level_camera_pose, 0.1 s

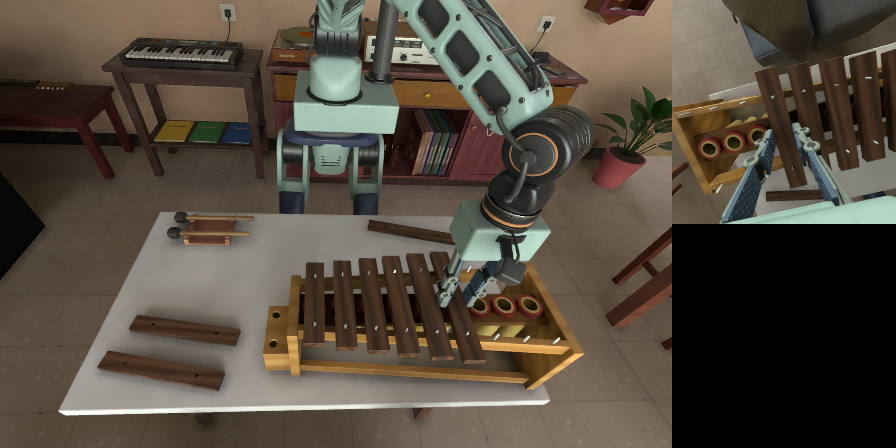R 226 445 293, -1 100 0, -100 -1 -4, 31. Base. Camera 1376, 4 71 71, 100 -5 0
R556611323499600500400499496031 B500500500

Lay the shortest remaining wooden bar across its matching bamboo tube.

R556611323499600500400499496046
